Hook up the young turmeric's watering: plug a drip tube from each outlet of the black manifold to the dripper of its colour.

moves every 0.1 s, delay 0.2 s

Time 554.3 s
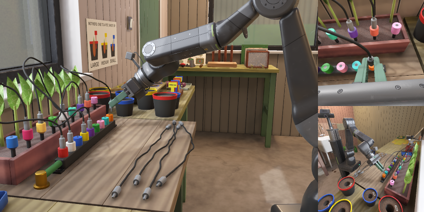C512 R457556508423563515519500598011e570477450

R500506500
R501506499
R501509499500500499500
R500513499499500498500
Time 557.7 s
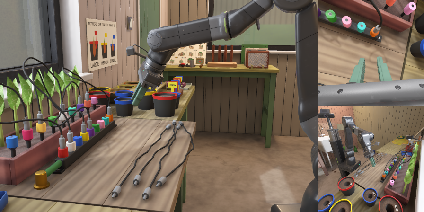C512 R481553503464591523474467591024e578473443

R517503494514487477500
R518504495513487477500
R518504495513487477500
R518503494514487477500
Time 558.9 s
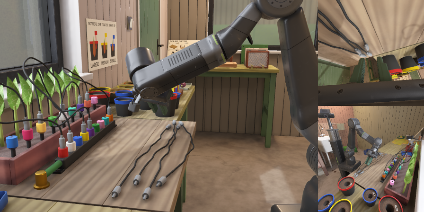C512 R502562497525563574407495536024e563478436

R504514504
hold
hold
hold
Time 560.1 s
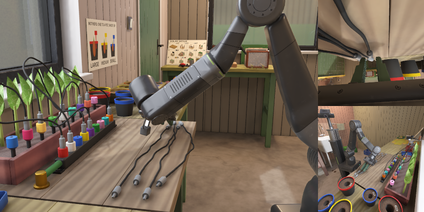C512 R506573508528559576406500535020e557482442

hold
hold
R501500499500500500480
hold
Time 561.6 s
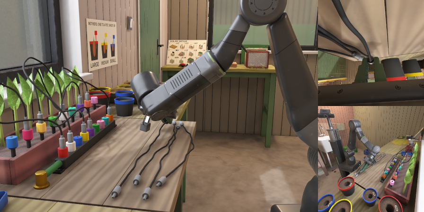C512 R506567509528564571409494540011e561479441

R487482496488516521500
R482486495488516522500
R480489494488515522500
R479491494488515522500
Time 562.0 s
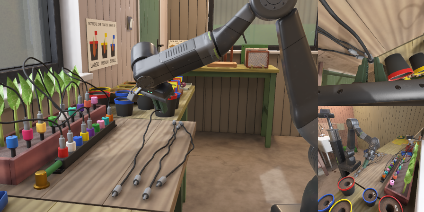C512 R500559507519583553426477563011e566477442

R479491493488516522500
R479492493487516522500
R478492493487516522500
R478491493488516521500
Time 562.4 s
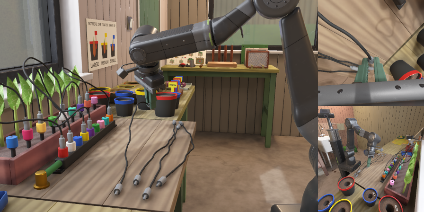C512 R489555504497595531456470585011e569476444

R478492493488516521500
R477492492488515522500
R477491492488515522500
R477492492488516522500
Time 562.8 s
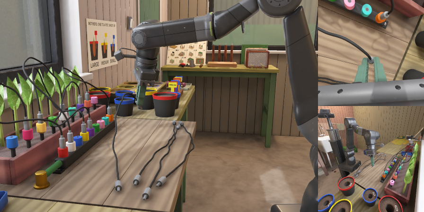C512 R478552501472594518487478597011e572475445

R476494492488516522500
R472498493489514520500
R469502494491512517500
R471510495494508511500
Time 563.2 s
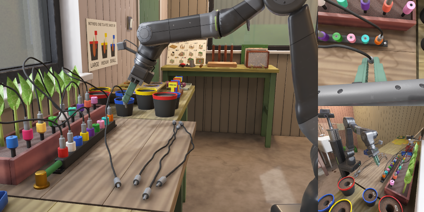C512 R468550499449585512512493599011e574474445

R478514497
R488510498
hold
hold
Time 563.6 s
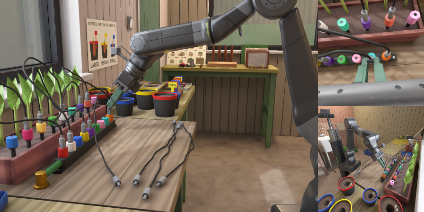C512 R458555497442581511519500598011e568477446

hold
hold
hold
hold
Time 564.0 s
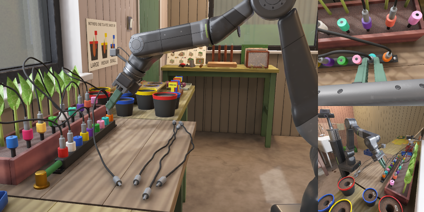C512 R458555497442581511519500598011e568477446

hold
R496501501
R491503502
R492506502
R497505501
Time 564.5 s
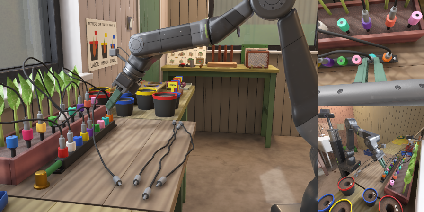C512 R457556498442581511519500598011e566478447

R500505500
R501506499
R501509499500500499500
R501513499
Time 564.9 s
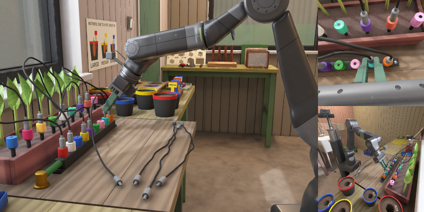C512 R455559498442581511519500598011e564479447

R500516500499500498500
R500518500
R500518500499500497500
hold
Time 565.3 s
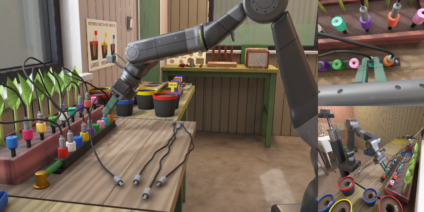C512 R455561498442581511519500598011e563479448

R500507500500500498500
R500498499501500500500
R501496499
hold
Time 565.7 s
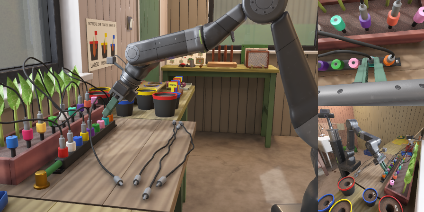C512 R455562498442580511519500598011e563479448

hold
R500500500
R500504500500500500513
R500505500
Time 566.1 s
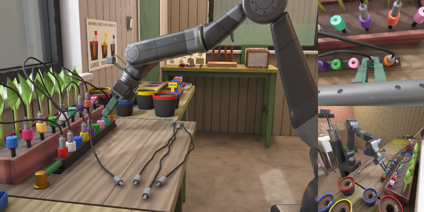C512 R455561498442581512519500598011e563479448

hold
hold
hold
hold
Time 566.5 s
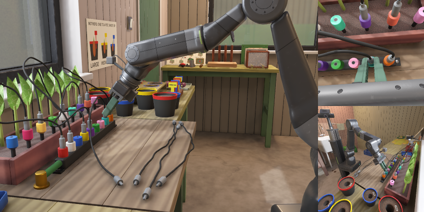C512 R455563498442581511519500598024e563480448

R503496499
R510485498
R518473495500500501500
R526466488499501500500
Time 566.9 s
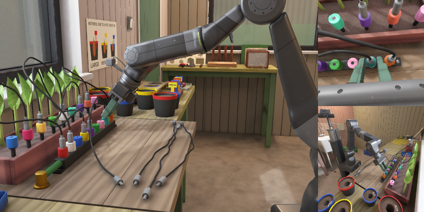C512 R456561498442581512519500598024e565478447

R529468479497503496500
R522481464493506488500
R513496451488510482500
R506505447486512478500
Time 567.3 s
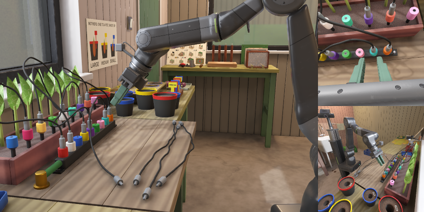C512 R467548489449585510524504597024e576473441

R504507448485512477500
R502508448485512477500
R502508448485512477500
R502508448485513477500
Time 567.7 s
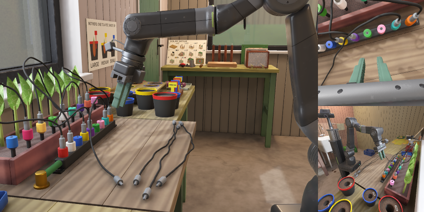C512 R469551466480598496544513589024e567476438

R502508448485513477500
R502508448484512477500
R502508449484512477500
R501508449485513477500
